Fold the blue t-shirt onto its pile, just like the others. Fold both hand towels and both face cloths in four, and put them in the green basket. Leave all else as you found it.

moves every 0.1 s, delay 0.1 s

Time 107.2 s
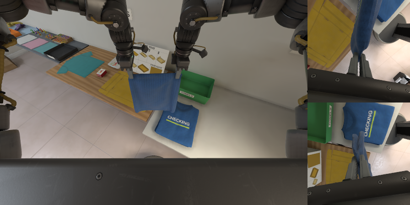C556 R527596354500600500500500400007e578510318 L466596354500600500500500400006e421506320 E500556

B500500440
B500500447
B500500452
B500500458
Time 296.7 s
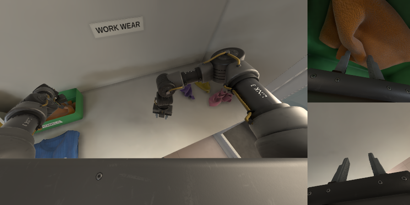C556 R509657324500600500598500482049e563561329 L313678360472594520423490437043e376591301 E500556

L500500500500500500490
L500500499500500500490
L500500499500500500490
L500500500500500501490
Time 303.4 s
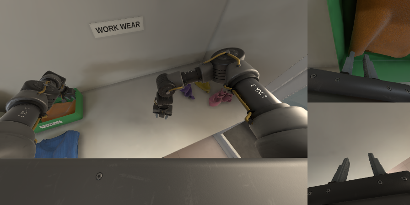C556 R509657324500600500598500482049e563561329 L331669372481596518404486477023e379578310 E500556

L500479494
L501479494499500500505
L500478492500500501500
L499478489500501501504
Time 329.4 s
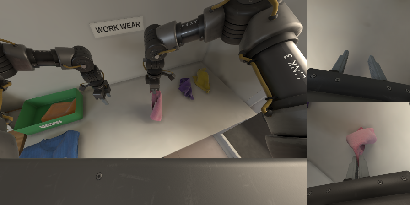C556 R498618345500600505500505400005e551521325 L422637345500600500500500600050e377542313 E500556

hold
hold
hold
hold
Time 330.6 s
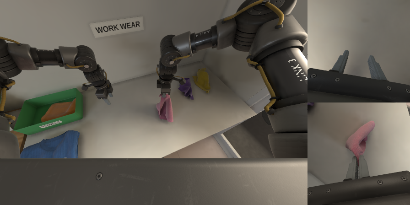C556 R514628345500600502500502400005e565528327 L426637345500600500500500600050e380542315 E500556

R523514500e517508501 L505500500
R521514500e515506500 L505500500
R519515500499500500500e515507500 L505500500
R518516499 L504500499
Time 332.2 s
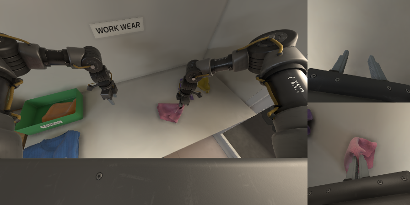C556 R545656345500600500500500400005e590549326 L432638345500600500500500600050e385543318 E500556

R518518499 L504500499
R517515501 L503498501
R516516499 L502501499
R516516499 L502500499
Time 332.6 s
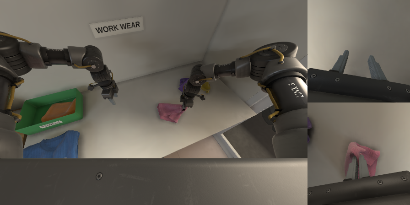C556 R552662345500600500500500400005e595555324 L433637345500600500500500600050e385542318 E500556

R517517500 L503500500
R517517500e513515493 L503500500
R517517499e512518493 L503500500
R516516500e511516493 L503500500
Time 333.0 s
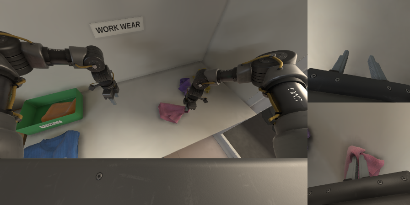C556 R559669345500600500500500400005e600561321 L435637345500600500500500600050e386542319 E500556

R514513500 L503500500
R510510499
hold
R501502500
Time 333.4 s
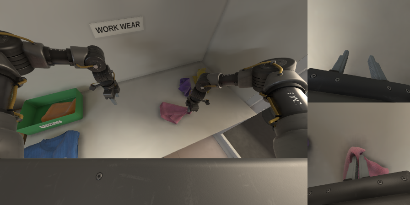C556 R563673345500600500500500400005e602564319 L435637345500600500500500600050e387543319 E500556

hold
hold
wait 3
L507501500
L515504500500500499503
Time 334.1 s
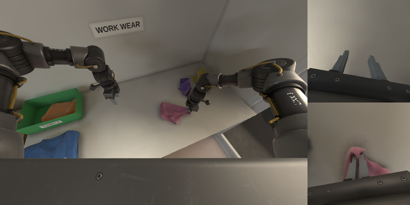C556 R563673345500600500500500400005e602564319 L436637345500600500500500600050e388543319 E500556

L524507501
L530508501500500498505
L533509501500500497500e524505510
L534509501500500497500e523505510
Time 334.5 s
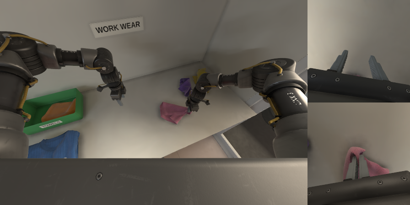C556 R563673345500600500500500400005e602564319 L448641345503600499500501600055e395546323 E500556

L534509501
L533509501500500498504
L534510501501500497500
L534509502501500497500
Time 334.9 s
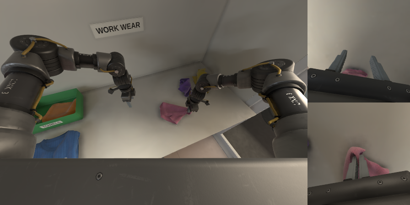C556 R563674345500600500500500400005e602565319 L462646346506600500500500600059e406550327 E500556

L532509501500500497500
L533509501500500497504
L533510501500500497500
L534509501
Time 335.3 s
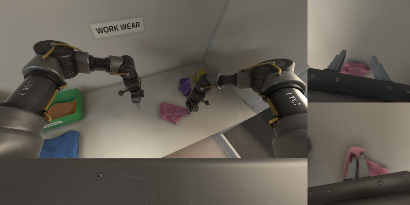C556 R563674345500600500500500400005e602565319 L476650347510599500500500600063e417555329 E500556

L533509501500500498500
L534509501500500497504e527508502
L532509501500500497500
L533509501501500497500
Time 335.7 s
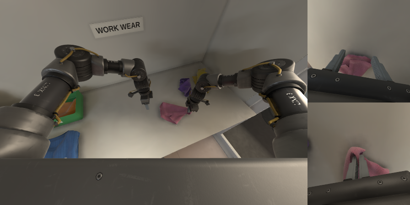C556 R563674345500600500500500400005e602564319 L490653347513599499500501600067e428559330 E500556

L533509501
L532509501500500498503
L527508500500500498500
L519505501500500498500
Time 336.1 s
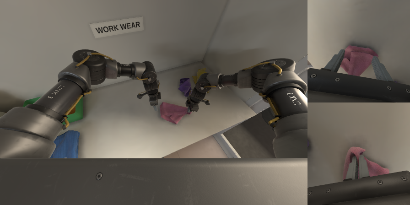C556 R563674345500600500500500400005e602564319 L503657347516599499500501600070e439563329 E500556

L509502501
hold
L500500499
hold
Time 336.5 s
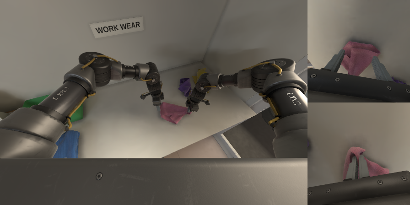C556 R563674345500600500500500400005e602564319 L505658347517598500500501600070e441564329 E500556

R500499499
R499495500 L497500500500500499500
R497491500 L493500500500500497497
R494486500 L488500499500500495500
R493482500 L485499499500500494500
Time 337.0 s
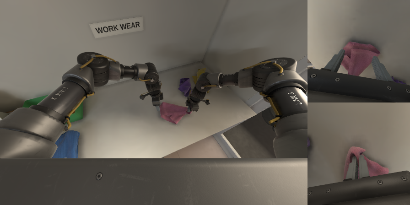C556 R562671345500600500500500400005e602562320 L503658347520598500500500600067e435565329 E500556

R493480500 L485499499500500494500
R492480499499500500500 L486499499500500494500e471501499
R493480500 L486500499500500494500e471501498
R492480500 L487499500500500493497
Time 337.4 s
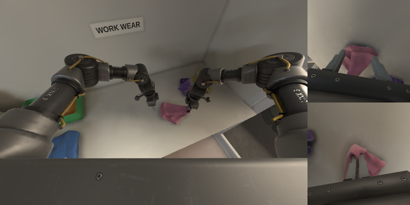C556 R559663345500600500500500400005e602557320 L498657347528596500500500600067e424565329 E500556

R492480500 L487499500500500493500
R491480499 L487499499500500494500
R492480500 L488499498500500494500
R492481500 L491498499500500493497
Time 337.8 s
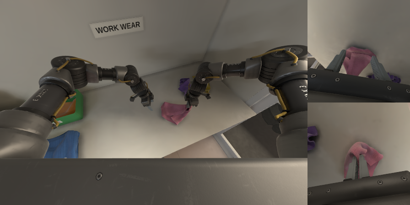C556 R556655345500600500500500400005e601552321 L492657347537593500500500600064e413567327 E500556

R493481500e496485502 L492498499500500493500
R492480500e495484502 L493499499500500494500
R491481499e494486502 L494499499500500494500
R491481500 L495499499500500494500
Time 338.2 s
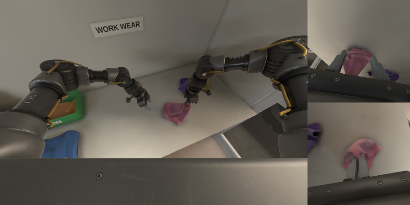C556 R553646345500600500500500400005e599546322 L489656346545589500500500600061e404569324 E500556

R491481499 L496499499500500493500
R491480500 L497498499500500493500
R491481500 L497498499500500493500
R491481500 L498498499500500493500
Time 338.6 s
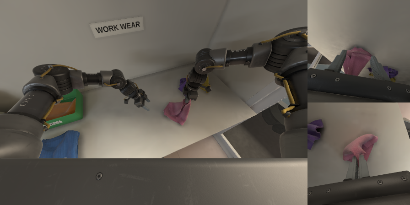C556 R549638345500600500500500400005e598541322 L487656346554584500500500600061e398572321 E500556

R491481500 L498498499500500492500
R491482499 L498497498500500492500
R490482500 L498497499500500493500
R490481500 L498496499500500493500
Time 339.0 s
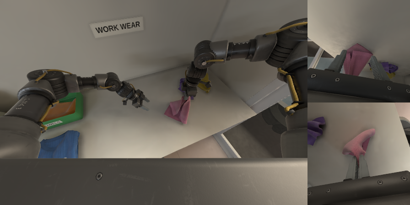C556 R545631345500600500500500400005e595536322 L486655346562578500500500600061e392575318 E500556

R491481499 L498497499500500493500
R490481500 L499496499500500493500
R490482500e491484500 L499495500500500493500
R490482500e489479499 L499496499500500492500
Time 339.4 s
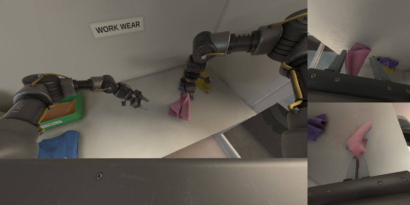C556 R541623345500600500500500400005e592530323 L486653345570572500500500600061e388578315 E500556

R489481499e488476498 L498496499500500492500
R489481499e490481498 L499495499500500493500
R489481500e491484498 L499495500500500493500
R490483500 L500495500500500493500
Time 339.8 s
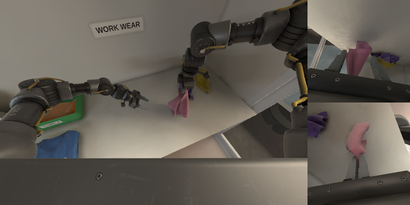C556 R537615345500600500500500400005e588522322 L486651345577564500500500600061e384581312 E500556

R492486500 L500496500500500494500
R494490500 L501497499500500496500
R497494500
L500499500500500499500
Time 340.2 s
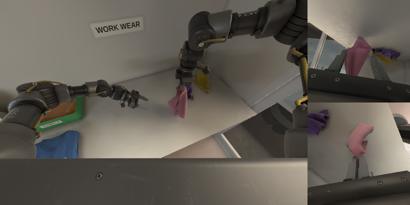C556 R533610345500600500500500400005e586519321 L486650345582558500500500600061e383582310 E500556

L500500500
hold
hold
hold
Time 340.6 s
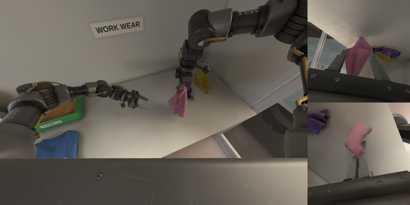C556 R533609345500600500500500400005e586519321 L485650345582557500500500600061e382582310 E500556

hold
hold
hold
hold
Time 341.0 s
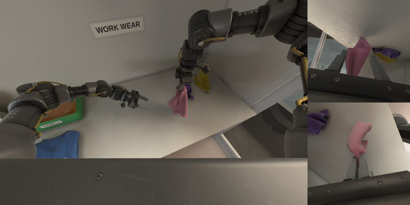C556 R533609345500600500500500400005e586519321 L485650345582557500500500600061e383582310 E500556

hold
hold
hold
hold
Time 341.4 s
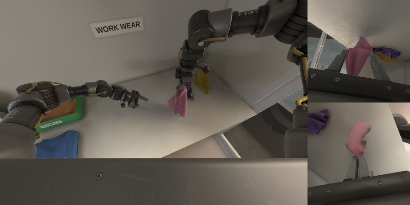C556 R533609345500600500500500400005e586519321 L485650345582557500500500600061e383582310 E500556

hold
hold
hold
hold
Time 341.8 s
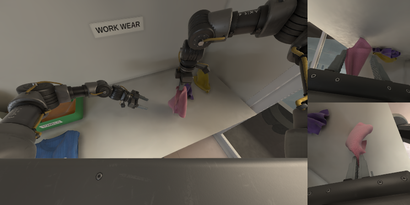C556 R533609345500600500500500400005e586519321 L485650345582557500500500600061e383582310 E500556

hold
hold
hold
hold
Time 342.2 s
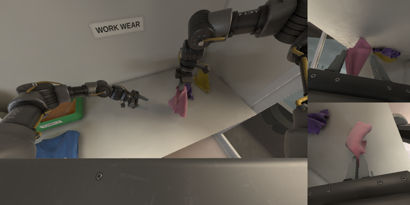C556 R533609345500600500500500400005e586519321 L485650345582557500500500600061e383582310 E500556

hold
hold
hold
hold
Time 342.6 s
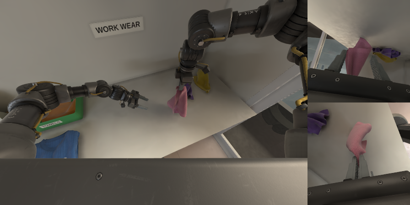C556 R533609345500600500500500400005e586519321 L485650345582557500500500600061e383582310 E500556

hold
hold
hold
hold
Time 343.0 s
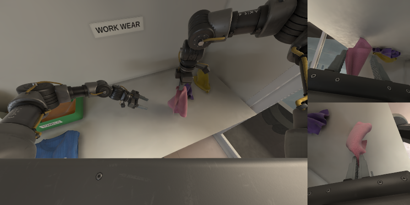C556 R533609345500600500500500400005e586519321 L485650345582557500500500600061e383582310 E500556

hold
hold
hold
hold
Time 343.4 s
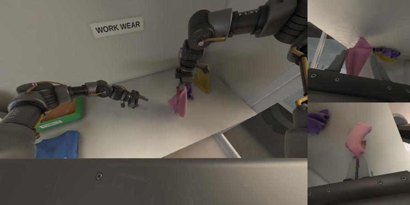C556 R533609345500600500500500400005e586519321 L485650345582557500500500600061e383582310 E500556

hold
hold
hold
hold
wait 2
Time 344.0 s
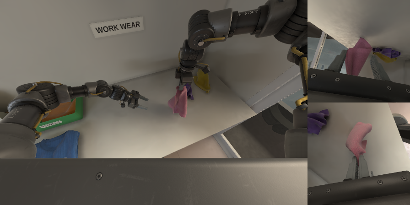C556 R533609345500600500500500400005e586519321 L485650345582557500500500600061e383582310 E500556

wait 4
R499499500500502500500
R499499500500504500500
R498498501500507500500
R498498502500509500500
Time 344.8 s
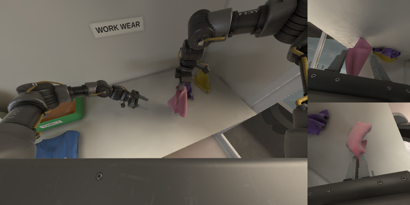C556 R533609345500600500496500400005e585519322 L485650345582557500500500600061e383582310 E500556

R498497502500511500500
R499497502500511500500e496494499
R499497502500511500500e494490498
R498497502500511500500
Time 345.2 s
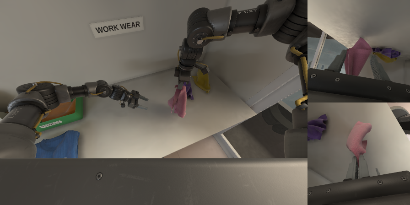C556 R532608346500600500481500402005e584517321 L485650345582557500500500600061e383582310 E500556

R498497501500510500500
R498497501500510500500
R499498502500511500500
R498498502500511500500
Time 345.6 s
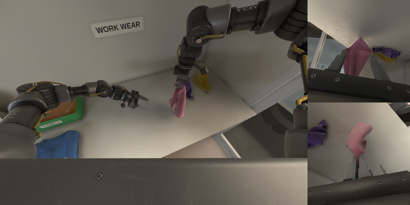C556 R531607347500600500467500406005e583517321 L485650345582557500500500600061e383582310 E500556

R497497502500511500500
R497497502500510500500e496497500
R498497502500510500500
R499497502500511500500
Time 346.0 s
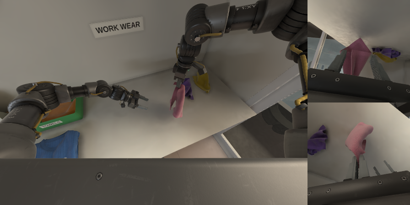C556 R530606348500600500453500412005e582517321 L485650345582557500500500600061e383582310 E500556

R499497501500511500500
R498497502500511500500
R498497502500511500500e495495499
R498497502500510500500e494490497
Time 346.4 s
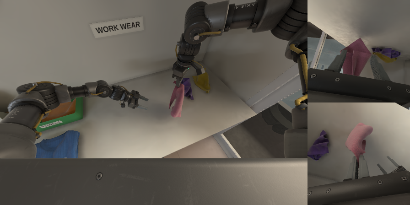C556 R529605349500600500440500420005e581516321 L485650345582557500500500600061e382582310 E500556

R498497501500510500500
R498497501500511500500
R498497502500511500500
R499498502500510500500
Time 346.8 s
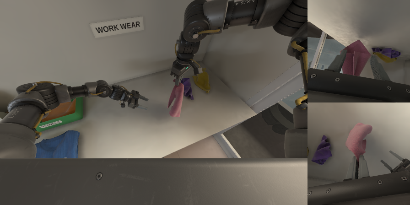C556 R529604350500600500428500430005e580514321 L485650345582557500500500600061e383582310 E500556

R499498501500508500500
R499498501500506500500
hold
hold
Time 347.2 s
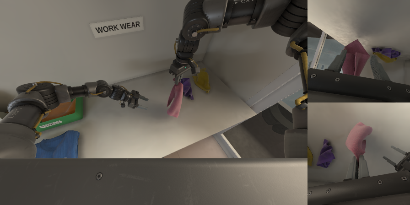C556 R528603350500600500422500438005e579515321 L485650345582557500500500600061e383582310 E500556

hold
R500500500
hold
R500500500500501500500
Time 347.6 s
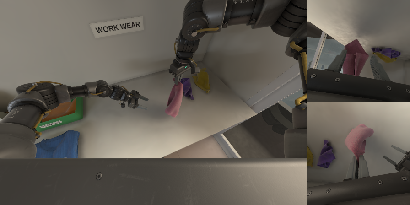C556 R528603350500600500422500438005e579515321 L485650345582557500500500600061e382582310 E500556

hold
hold
hold
hold
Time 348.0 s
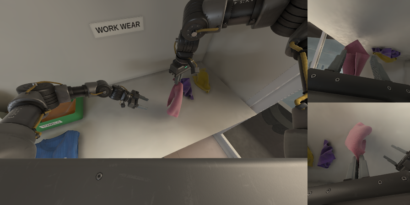C556 R528603350500600500421500438005e579515321 L485650345582557500500500600061e383582310 E500556

hold
hold
hold
hold
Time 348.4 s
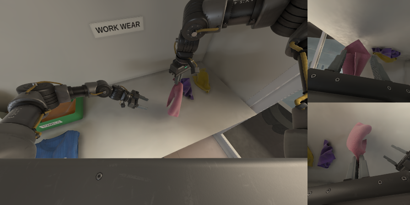C556 R528603350500600500421500438005e579515321 L485650345582557500500500600061e383582310 E500556

hold
hold
hold
hold
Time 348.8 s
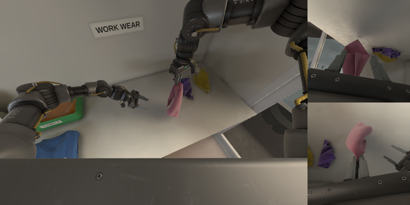C556 R528603350500600500421500438005e579515321 L485650345582557500500500600061e383582310 E500556

hold
hold
hold
hold
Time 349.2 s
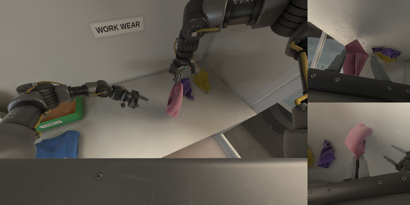C556 R528603350500600500421500438005e579515321 L485650345582557500500500600061e383582310 E500556

hold
hold
L501500500500499500497
L505500499500497499500e500500500
